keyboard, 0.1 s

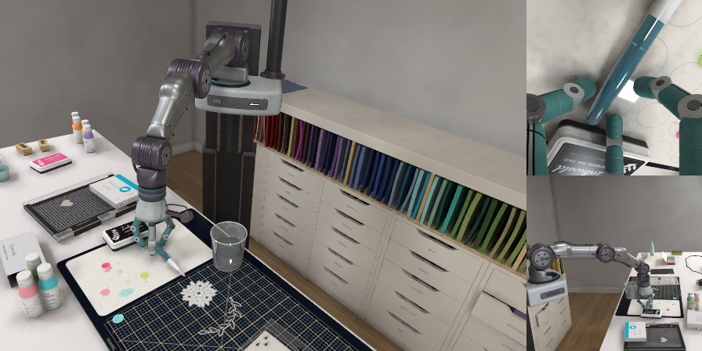R -217 576 665, -3 99 -13, -72 -11 -68, 35, tips 0 -23 122, 21 12 123, -21 12 123. Camera 597, 4 49 87, 100 -8 0

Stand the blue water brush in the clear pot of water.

> d1 w1 thumb 0 0 1
